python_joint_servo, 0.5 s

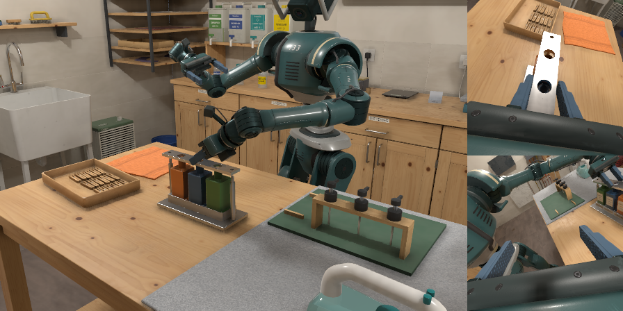R joints 52 32 -31 101 -57 87 -36, 393 -53 316, -36 88 -32, 93 31 -22, 110. L joints 60 65 -60 71 -55 62 -69, 570 362 160, 41 -68 -61, -86 -52 0, 39. Torso joints 477. Base. Camera 883 1449 565, -33 -88 -33, -93 36 -1
right.servo_j([0.902, 0.557, -0.534, 1.762, -1.003, 1.523, -0.634])
right.gripper.move(0.110)
left.servo_j([1.051, 1.126, -1.048, 1.241, -0.960, 1.085, -1.197])
left.gripper.move(0.039)
torso.move(0.477)
base.move(0.000, 0.000, 0.000)

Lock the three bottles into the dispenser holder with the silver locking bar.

left.servo_j([1.026, 1.118, -1.049, 1.230, -0.957, 1.067, -1.223])
left.gripper.move(0.030)
